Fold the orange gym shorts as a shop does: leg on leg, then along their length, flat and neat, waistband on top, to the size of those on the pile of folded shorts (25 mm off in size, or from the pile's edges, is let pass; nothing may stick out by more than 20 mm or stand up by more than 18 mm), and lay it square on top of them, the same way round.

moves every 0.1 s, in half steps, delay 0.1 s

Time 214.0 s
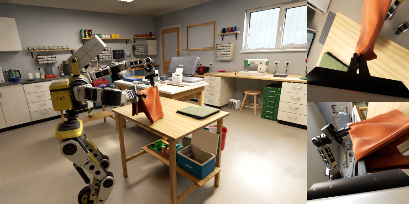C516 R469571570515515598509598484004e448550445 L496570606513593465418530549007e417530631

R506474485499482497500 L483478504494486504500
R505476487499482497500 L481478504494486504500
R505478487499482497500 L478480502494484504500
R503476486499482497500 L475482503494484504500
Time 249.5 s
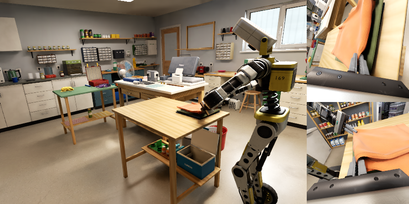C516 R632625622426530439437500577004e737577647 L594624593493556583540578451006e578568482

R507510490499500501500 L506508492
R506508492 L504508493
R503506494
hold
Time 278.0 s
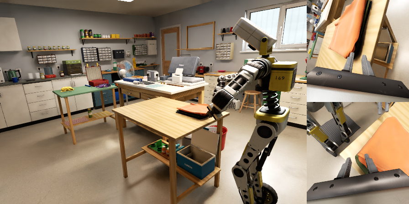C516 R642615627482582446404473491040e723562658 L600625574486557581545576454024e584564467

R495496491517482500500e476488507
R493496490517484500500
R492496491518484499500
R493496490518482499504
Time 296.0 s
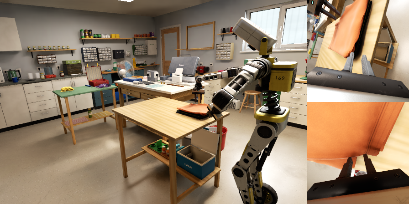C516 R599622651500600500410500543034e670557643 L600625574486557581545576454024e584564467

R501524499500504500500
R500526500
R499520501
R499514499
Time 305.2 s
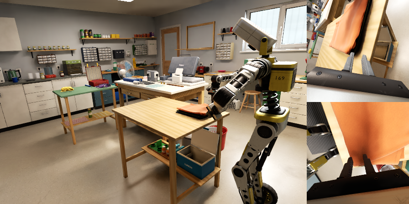C516 R625618618501600500434500575031e687564651 L597624569486557581545576454024e584559464

R465494470501506501500 L492498489
R465496470 L492498489
R464498468500502500500 L490498487
R462500467 L493498487
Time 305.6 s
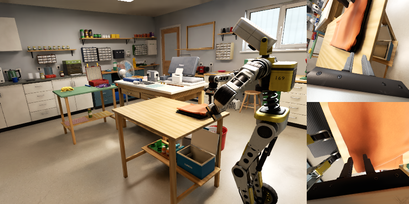C516 R617617611500600501437500578031e678564646 L595623567486557581545576454024e585556462

R462500467499500501497 L495498489
R462500467499500501497 L495498491
R460500467 L494498494
R460500467
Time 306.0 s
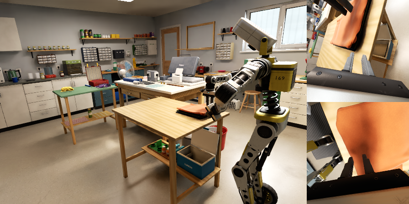C516 R609617603500600500437500578028e669564639 L594623564486557581545576454024e585554461

R461500465
R462500467
R464498468
R465500470
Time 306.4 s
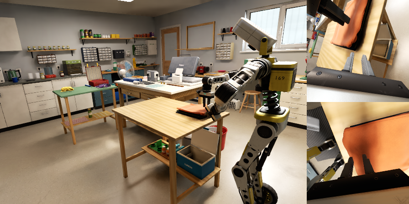C516 R600617596500600500437500578028e661563631 L594623564486557581545576454024e585554460

R468502472
R475510480
R482520484
R488522487
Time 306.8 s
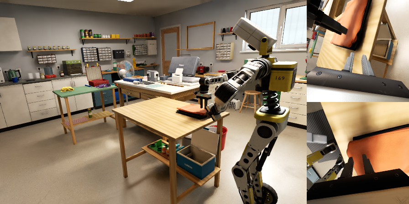C516 R594618590500600500437500578028e657562624 L594623564486557581545576454024e585554460

R492518491
R496524496
R499532499
R500530500
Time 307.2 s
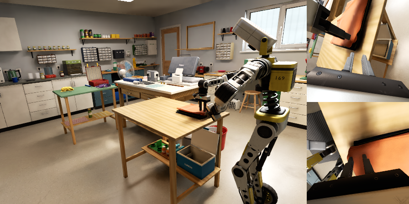C516 R592623589500600500437500578028e656564621 L594623564486557581545576454024e585554460

R500522500
R500514500
R501512501
R500510503
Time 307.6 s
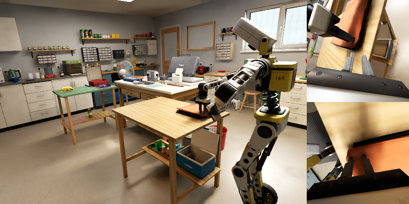C516 R592627588500600500437500578028e656566621 L594623564486557581545576454024e585554460

R500510503
hold
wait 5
R500502503
R501492501
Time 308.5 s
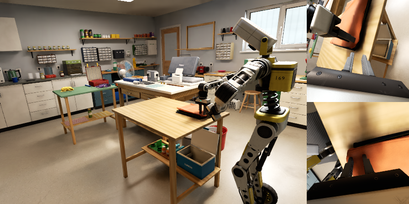C516 R592628589500600500437500578028e656566621 L594623564486557581545577454024e585554460

R501484501
R500478503
R500482500
hold
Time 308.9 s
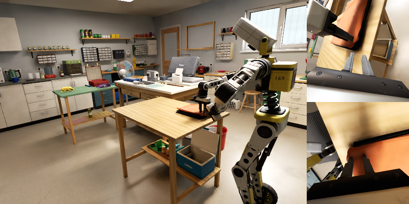C516 R592624589500600500437500578028e656564622 L594623564486557581545576454024e585554460

hold
hold
R497490500
R493480498
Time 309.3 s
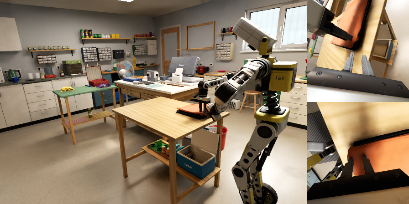C516 R592623589500600500437500578028e656564622 L594623564486557581545576454024e585554460

R486478494
R479482493
R472488491
R471498490
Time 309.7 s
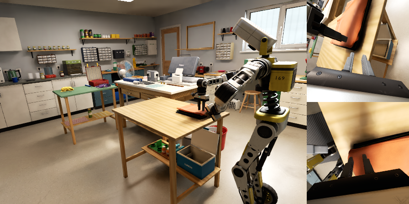C516 R588619587500600500437500578028e653561618 L594623564486557581545576454024e585554460

R478510491
R487520496
R496528499
R500532500
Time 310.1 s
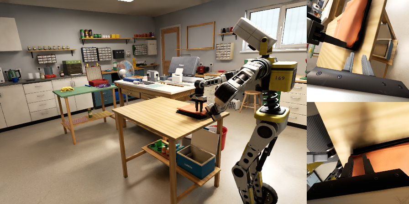C516 R584623586500600500437500578028e651561613 L594623564486557581545576454024e585554460

R500526500
R500520500
R500516500
R500512500
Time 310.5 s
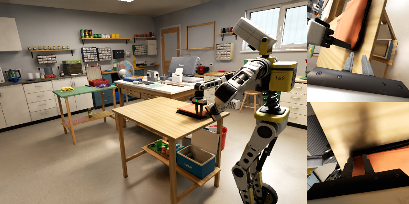C516 R584627586500600500437500578028e651563612 L594623564486557581545576454024e585554460

R500510503
R500512503
hold
hold
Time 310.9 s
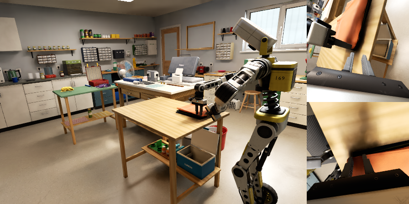C516 R584628586500600500437500578028e651563611 L594623564486557581545577454024e585554460

hold
L500500500
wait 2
R501500501
R501492501
R499482501
R500472500e500496506
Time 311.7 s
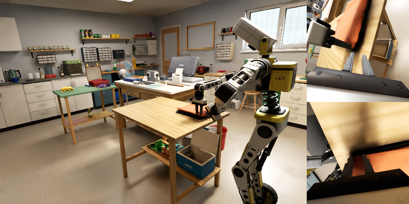C516 R585627586500600500437500578028e651562612 L594623564486557581545576454024e585554460

R503466500
R506464503
R511466506
R517474509
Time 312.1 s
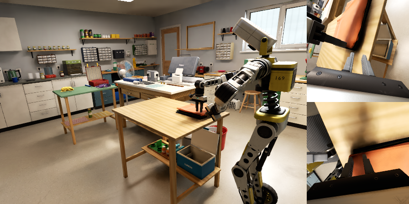C516 R585619586500600500437500578028e652561616 L594623564486557581545576454024e585554460

R511486506
hold
hold
R500500500
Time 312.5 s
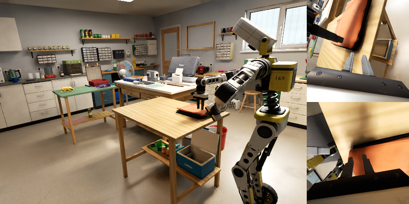C516 R587617587500600500437500578028e653560618 L594623564486557581545576454024e585554460

hold
L503502497
L504506493
L503508492
L503510492
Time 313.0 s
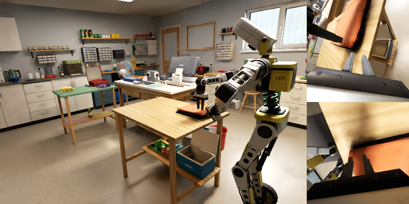C516 R587617587500600500437500578028e653560618 L594624563486557581545576454024e585554460

L506514492
L506518492
L503520492
L503522494
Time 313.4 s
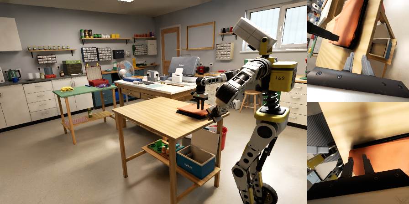C516 R587617587500600500437500578028e653560618 L595627561486557581545576454024e586555460

L501524496
L500526497
L499522499
L499518499
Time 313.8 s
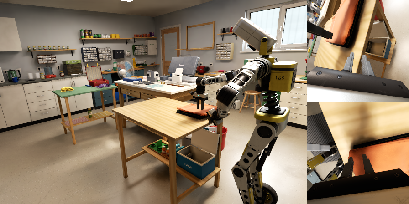C516 R587617587500600500437500578028e653560618 L596632561486557581545576454024e587559460

L501510499
L500504500
L500500500
hold
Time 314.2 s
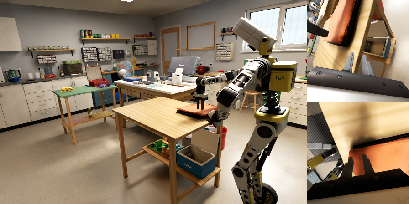C516 R587617587500600500437500578028e653560618 L596634560486557581545576454024e587560460

L500500500500500500540
L500500500500500500540
L500500500500500500540
L500500500500500500529
hold
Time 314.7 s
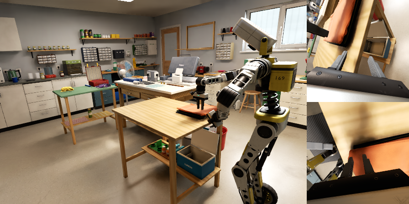C516 R587617587500600500437500578028e653560618 L596634560486557581545577454084e587560460

hold
hold
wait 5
R507500504500496500500
R514500509500494500500
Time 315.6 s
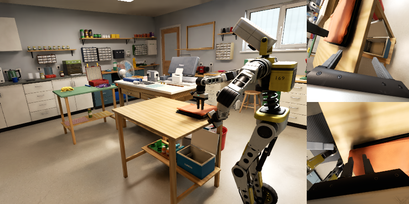C516 R588617588500600500436500577028e653560619 L596634560486557581545577454091e587560460

R524502513500492500500
R528502515500490500500
R529502516500490500500
R529502516500492500500
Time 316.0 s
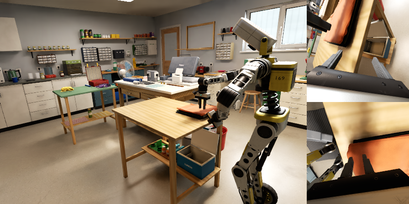C516 R593617591499600500431500573028e657562625 L596634560486557581545577454091e587560460

R529504516501494499500
R528506515
R527512513499498499500
R525516512
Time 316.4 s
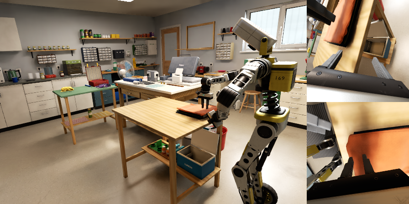C516 R600618594500600500429500570028e662563631 L596634560486557581545577454091e587560460

R521518510
R515518507
R507524504
R501530501
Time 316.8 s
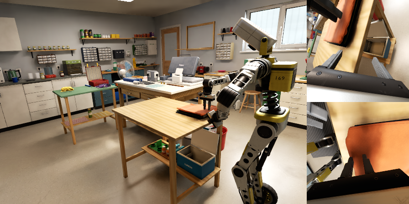C516 R603623596500600500429500570028e665566633 L596634560486557581545577454091e587560460

R500526500
R499520499
R499514499500500500497
R500512500
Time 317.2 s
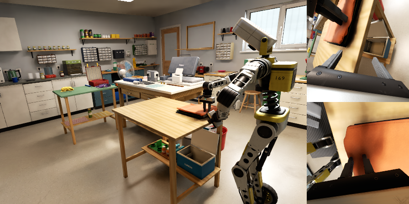C516 R603627596500600500429500570027e665567632 L596634560486557581545577454091e587560460

R500514503500500500496
R500514503
R500514503
hold
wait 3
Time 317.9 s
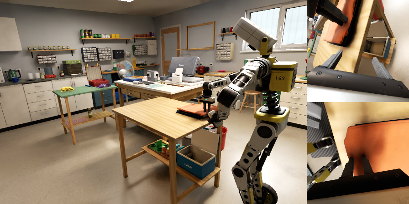C516 R603627595500600499429501570025e665567632 L596634560486557581545577454091e587560460

hold
R501506504
R501498504
R500488503501502501503
R500478503
R503474503500500500497
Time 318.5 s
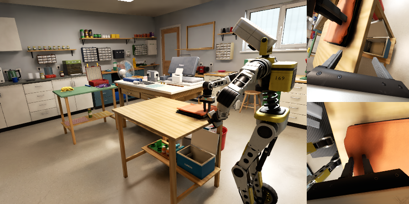C516 R603625596500600500429500571027e665566633 L596634560486557581545576454091e587560460

R504476504
R510478510
R517482514
R522490520
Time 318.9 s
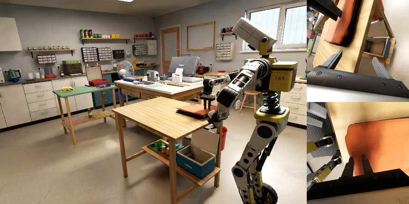C516 R605620597500600500429500570024e667564636 L596634560486557581545577454091e587560460

R524500522e524508519
R518510516
R511518509500500500503
R504526504
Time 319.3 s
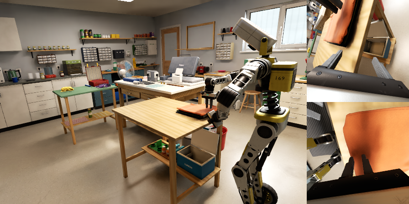C516 R609621601500600500429500571024e671566639 L596634560486557581545576454091e587560460

R501530501
R500526500
R500520500
R500516500500500500497
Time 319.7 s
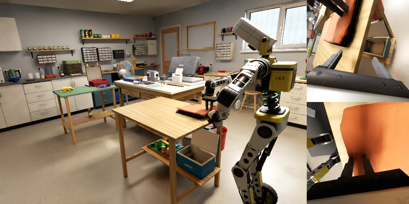C516 R609626602500600500429500570027e671568638 L596634560486557581545576454091e587560460

R500514500
R500514500
R501514501
R501514501
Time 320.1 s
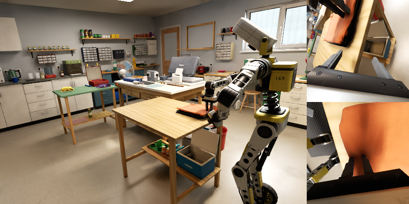C516 R609628601500600500429500570025e671569638 L596634560486557581545577454091e587560460

hold
R503508500501500499503
hold
hold
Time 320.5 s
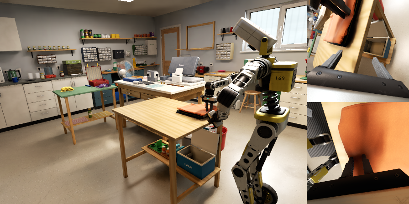C516 R609628601500600501429499570027e671569638 L596634560486557581545577454091e587560460

R501506501499500499497
R501500501
R501492501
R500482500
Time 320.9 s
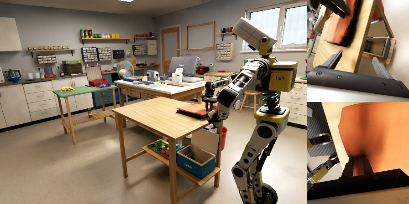C516 R609628602500600500429500570024e671568638 L596634560486557581545576454091e587560460

R500474500
R501466501
R504464504500500500503
R505466511
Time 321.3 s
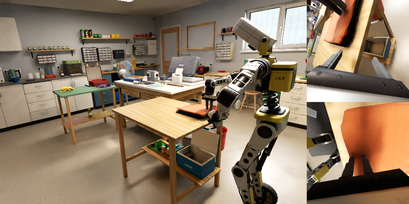C516 R609621602500600500429500570024e671565640 L596634560486557581545577454091e587560460

R510468516
R508482511
hold
R500500500
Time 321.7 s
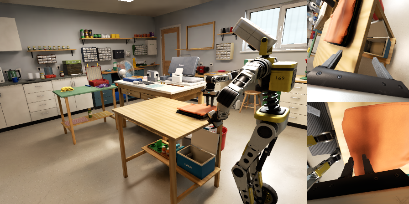C516 R611616604500600500429500570027e673563642 L596634560486557581545577454091e587560460

hold
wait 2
R501494501500496500503 L499494499
R506488503501492501509 L499488496
R510482504501488501500 L496482493497500500500
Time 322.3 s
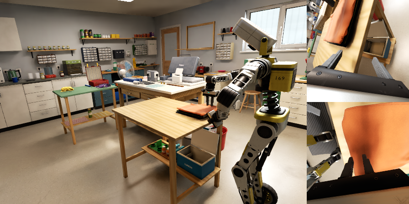C516 R611615605500600500427500569036e673563642 L595633560486557581545576454091e587558460

R513478504501484501508 L495478491494500500503
R518472507503478503500 L495472491494500500500
R521468507504474504508 L495468489494500500500
R522466509504472504500 L490466487493502498500
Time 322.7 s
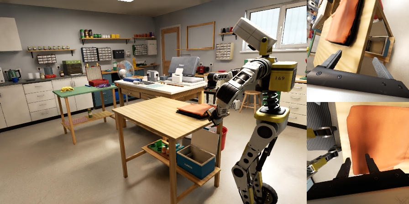C516 R615610606497600502418497558052e676559646 L594628558486560579545575451094e586551458

R524468508503472503507 L490466487493502498500
R525468509503474503500 L492466489493500498500
R527470508503474503506 L489466488493500498503
R527474508504472501500 L487466490493502498500
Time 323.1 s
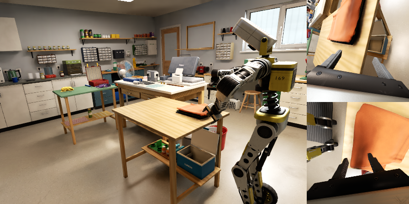C516 R620602608494600504408493539065e680555651 L592620555487564575546571447094e586542456

R527476508504472501506 L489468488493502498503
R528476509503474503500 L486468488494500500500
R529476510503474503506 L486470488492500500500
R531476509503472503500 L485470490492500500500
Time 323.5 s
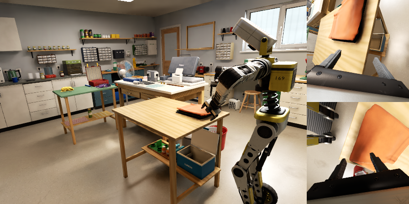C516 R626597610490599505402490519077e686552654 L589613553488569572546568443098e587533455

R531476506503472503505 L485470490493502498500
R532478508503474503500 L485470490493502498500
R532478508503474503506 L483470488492500500500
R534480506503472503500 L482470490490500498500e507452502
